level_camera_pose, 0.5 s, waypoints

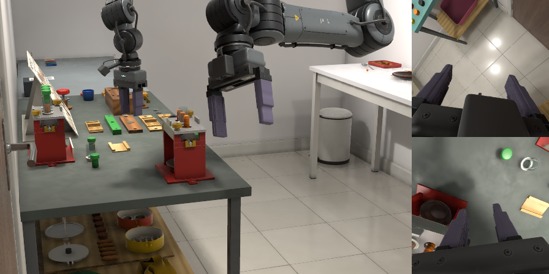R -224 417 1793, 1 100 0, -76 1 65, 43. L 61 264 1031, 9 88 -46, -72 37 58, 94. Base. Camera 593, 0 27 96, 100 0 0
R444604698501600500424501565043 L515566508509588454428537558094 B500500500

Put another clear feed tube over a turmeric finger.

R409627712500600499412500548043
